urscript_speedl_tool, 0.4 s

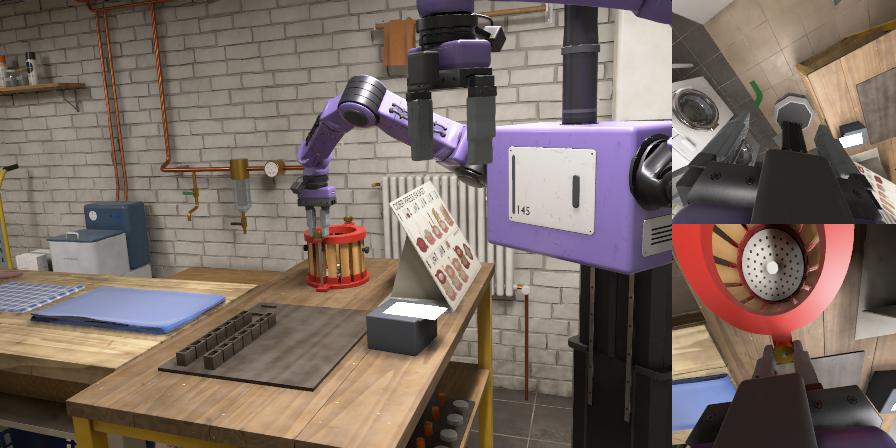R -65 326 1615, 0 100 -1, 93 0 -37, 27. L 131 58 721, 0 100 0, -49 0 87, 94. Base. Camera 494, -1 19 98, 100 6 0

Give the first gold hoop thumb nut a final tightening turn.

speedl(in_tool([0.000, 0.000, 0.000, 0.01, -0.01, 0.25]), a=5) # right
rq_move(255) # right
speedl(in_tool([0.000, 0.000, 0.000, 0.00, 0.00, 0.00]), a=5) # left
rq_move(0) # left
set_base([0.000, 0.000, 0.000])
